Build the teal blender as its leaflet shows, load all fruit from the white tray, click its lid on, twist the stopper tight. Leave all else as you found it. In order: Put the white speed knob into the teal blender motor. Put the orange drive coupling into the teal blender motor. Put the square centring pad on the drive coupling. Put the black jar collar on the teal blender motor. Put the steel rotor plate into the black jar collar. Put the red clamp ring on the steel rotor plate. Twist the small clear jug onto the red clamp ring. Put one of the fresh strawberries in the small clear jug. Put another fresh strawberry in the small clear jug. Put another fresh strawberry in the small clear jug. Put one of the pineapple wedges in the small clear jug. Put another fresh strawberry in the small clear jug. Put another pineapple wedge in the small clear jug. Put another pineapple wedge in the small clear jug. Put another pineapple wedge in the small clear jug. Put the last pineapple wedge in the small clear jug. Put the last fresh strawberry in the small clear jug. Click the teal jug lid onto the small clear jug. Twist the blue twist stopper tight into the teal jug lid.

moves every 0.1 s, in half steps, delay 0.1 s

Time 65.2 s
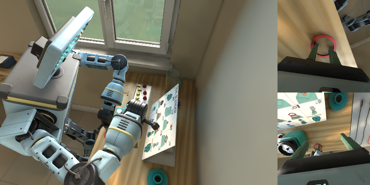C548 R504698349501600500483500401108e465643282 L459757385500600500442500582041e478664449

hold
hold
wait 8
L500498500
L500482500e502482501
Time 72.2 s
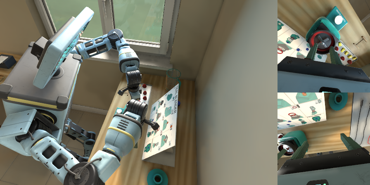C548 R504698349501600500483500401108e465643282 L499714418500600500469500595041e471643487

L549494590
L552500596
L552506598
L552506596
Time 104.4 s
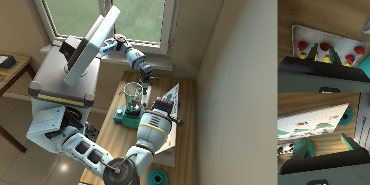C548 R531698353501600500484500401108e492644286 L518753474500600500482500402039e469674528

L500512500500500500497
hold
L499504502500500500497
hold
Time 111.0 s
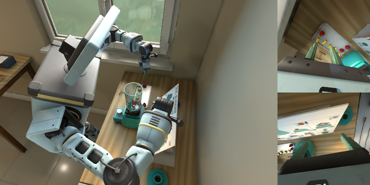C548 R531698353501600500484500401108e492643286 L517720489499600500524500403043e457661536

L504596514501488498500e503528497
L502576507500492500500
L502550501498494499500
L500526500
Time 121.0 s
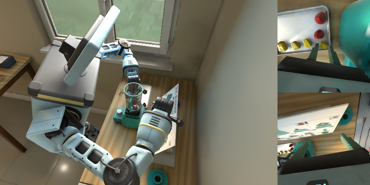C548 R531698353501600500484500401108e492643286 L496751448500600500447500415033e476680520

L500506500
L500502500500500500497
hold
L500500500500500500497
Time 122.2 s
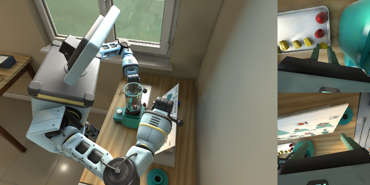C548 R531698353501600500484500401108e492643286 L496748448500600500447500415026e476678521

L507396498500488500500e507448504
L508396499500488500500e506448500
L507396501502488501500
L508394499502488501500
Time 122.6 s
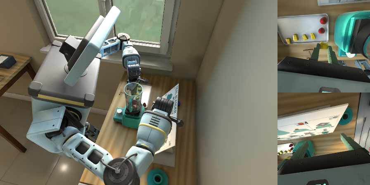C548 R531698353501600500484500401108e492644286 L497729448500600500453500412026e477667522

L508394497500488500500
L505394494500488500500
L504396490499488502500e509440484
L504396483499488502500
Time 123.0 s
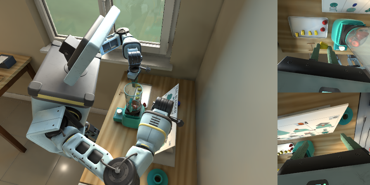C548 R531698353501600500484500401108e492644286 L499702447501600500462500407026e479656521

L502400470500488500500
L498408456502488501500
L496424438502488501500
L492442421500488500500e537448426
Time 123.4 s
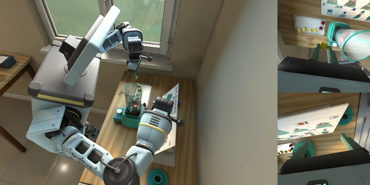C548 R531698353501600500484500401108e492643286 L500680441500600500471500404026e483643513

L489468409500490500500e538458422
L489494406500494500500e535472420
L492518424500496500500
L495538448
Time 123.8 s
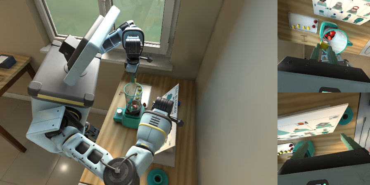C548 R531698353501600500484500401108e492643286 L498672422500600501478501402026e492634496

L497562473
L499580492
L501588498e510544506
L502586501e508542507
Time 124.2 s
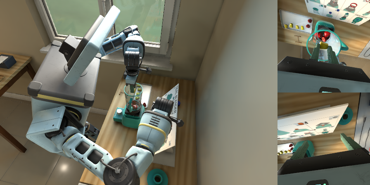C548 R531698353501600500484500401108e492643286 L497683415500600501479501402026e496640490

L500568500e506536505
L500544500498500499509
L500522500
L500506500
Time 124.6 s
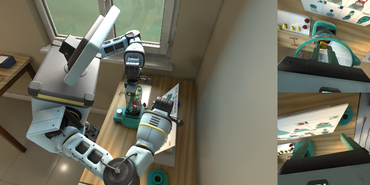C548 R531698353501600500484500401108e492643286 L497700415500600500479500402030e497647491

hold
L500500500
hold
hold
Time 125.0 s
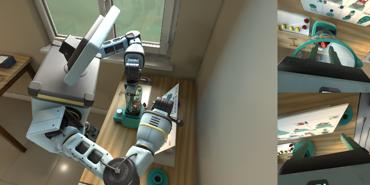C548 R531698353501600500484500401108e492643286 L497701415500600500479500402035e498648491

L500478500
L500454500
L500428500
L499410502e490452496
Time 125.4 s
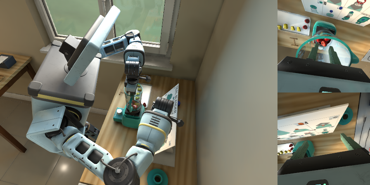C548 R531698353501600500484500401108e492643286 L497696415500600500479500402035e497645491

L500414506e487452499
L505428515502502501504e485460508
L517446539502508501500
L523464562500516500500
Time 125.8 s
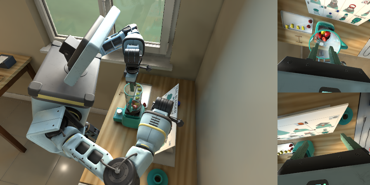C548 R531698353501600500484500401108e492644286 L497680416500600500479500402035e494636492

L529490583500520500500e469514569
L532508594500524500500e457510580
L528534590500526500500e454522577
L521556579500526500500e462538565
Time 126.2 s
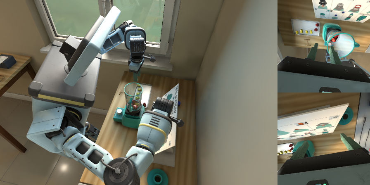C548 R531698353501600500484500401108e492644286 L504675433500600500464500407039e487637506

L514580560502526501500
L510592543503524500500
L506598527501524498500
L501602514500526500500
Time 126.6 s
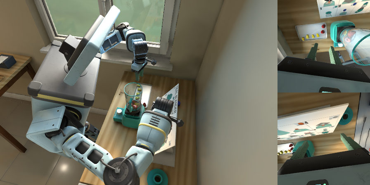C548 R531698353501600500484500401108e492644286 L507691447500600500447500415039e481648518

L499606507500526500500e494550513
L499606502501524498500e498544506
L500604497500524497500e500546500
L500604497498524499500
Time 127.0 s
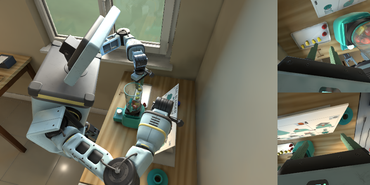C548 R531698353501600500484500401108e492644286 L507714449500600501431500427039e479659520

L500602497500520500500
L500594497500512500500
L500574497500506500500
L500550500
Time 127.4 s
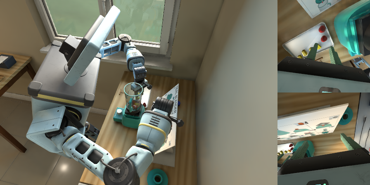C548 R531698353501600500484500401108e492644286 L507736448500600500421500438039e480670519

L500524500
hold
L500500500
hold
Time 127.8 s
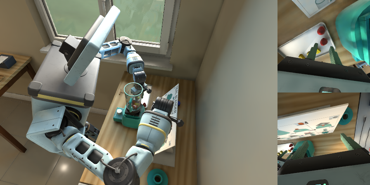C548 R531698353501600500484500401108e492643286 L506743448500600500421500439039e480674518

hold
L500512503
L500524506
L498538506
L499544504
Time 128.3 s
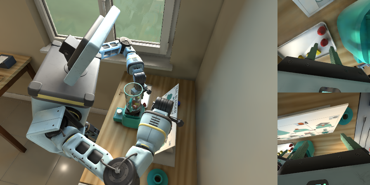C548 R531698353501600500484500401108e492644286 L506746449500600500421500439039e479675519

L499538502
L500526500500500500497e501506496
L500516500e503500497
L501510498500500500497
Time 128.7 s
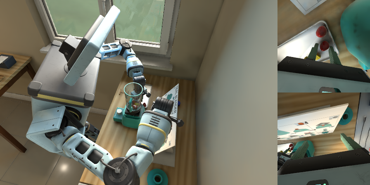C548 R531698353501600500484500401108e492643286 L506754449500600500421500439036e479678518

L500506500500500500500
L500502500498500499497
L500500500
L500500500500500500497
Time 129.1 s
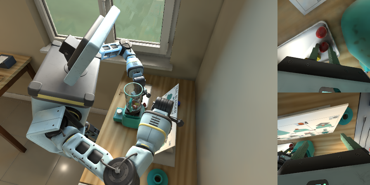C548 R531698353501600500484500401108e492643286 L506755449500600500421500439030e479679518

hold
L500500500500500500497
hold
L500500500500500500497
hold
L500496500
L500478500500500500497
L500456500
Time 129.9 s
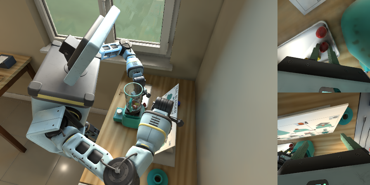C548 R531698353501600500484500401108e492643286 L506755449500600500421500439028e479679518

L500428500500494500500
L500408497500486500500
L498398496500482500500
L498394496502480501500
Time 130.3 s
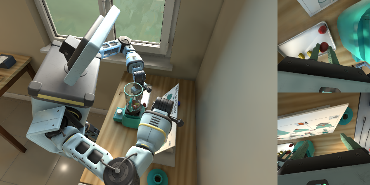C548 R531698353501600500484500401108e492643286 L506740449501600500424500435028e479672520

L497394495502480501500e507446498
L497394492499480502500e507444495
L496396489499480502500e508448491
L496398486502482501500e512450486
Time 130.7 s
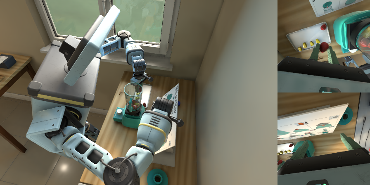C548 R531698353501600500484500401108e492643286 L506717448501600500435500424028e480661520

L494396482500482500500e513446479
L493398478500480500500e511446481
L494396473500480500500e515444471
L491400468500482503500e517446465
